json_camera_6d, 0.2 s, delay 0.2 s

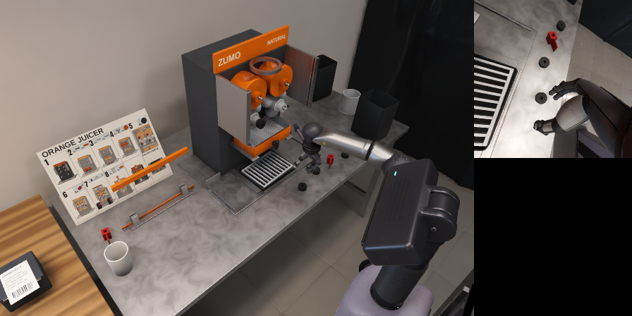R 252 40 1338, -49 66 57, 85 21 48, 54, tips 12 6 104, 20 72 105, 5 73 105, -9 34 55. Base. Camera 1775, 0 -74 -68
{"arm": {"position": [0.252, 0.040, 1.338], "rotation": [-0.195, -0.719, 0.667, 0.852, 0.213, 0.479], "gripper": 0.054, "thumb": [0.012, 0.006, 0.104], "index": [0.020, 0.072, 0.105], "middle": [0.005, 0.073, 0.105], "ring": [-0.009, 0.034, 0.055]}, "base": [0.000, 0.000, 0.000]}

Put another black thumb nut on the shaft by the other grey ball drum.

{"arm": {"position": [0.262, 0.060, 1.359], "rotation": [-0.541, -0.606, 0.583, 0.828, -0.266, 0.493], "gripper": 0.054, "thumb": [0.012, 0.007, 0.104], "index": [0.020, 0.072, 0.105], "middle": [0.005, 0.073, 0.105], "ring": [-0.009, 0.034, 0.055]}, "base": [0.000, 0.000, 0.000]}
